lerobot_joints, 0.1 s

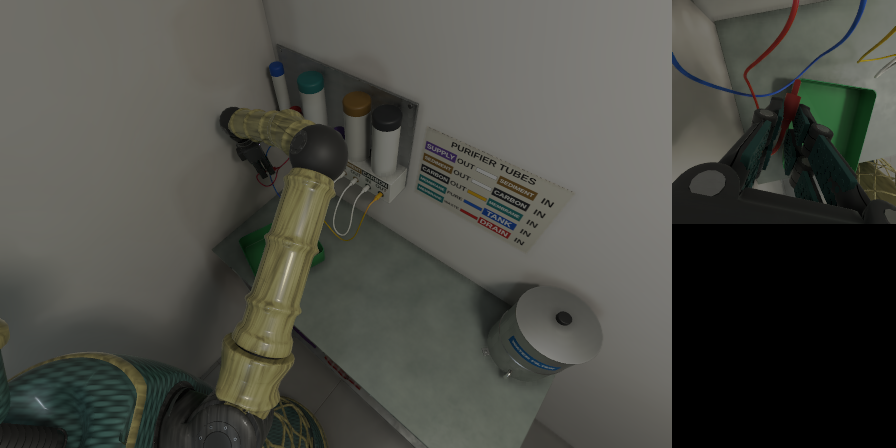R joints 120 24 46 83 113 71 -64, 873 -186 315, 5 -18 -98, -95 -32 1, 13. Torso joints 791. Base. Camera 18 -454 1174, 57 3 -82, -5 -100 -7
{"j1.pos": 119.9, "j2.pos": 24.5, "j3.pos": 45.6, "j4.pos": 83.2, "j5.pos": 113.4, "j6.pos": 71.2, "j7.pos": -64.2, "grip.pos": 11, "t1.pos": 790.6, "forward.pos": 0.0, "left.pos": 0.0, "turn_left.pos": 0.0}

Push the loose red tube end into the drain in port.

{"j1.pos": 120.1, "j2.pos": 24.6, "j3.pos": 46.3, "j4.pos": 82.0, "j5.pos": 110.9, "j6.pos": 71.6, "j7.pos": -73.6, "grip.pos": 0, "t1.pos": 790.6, "forward.pos": 0.0, "left.pos": 0.0, "turn_left.pos": 0.0}
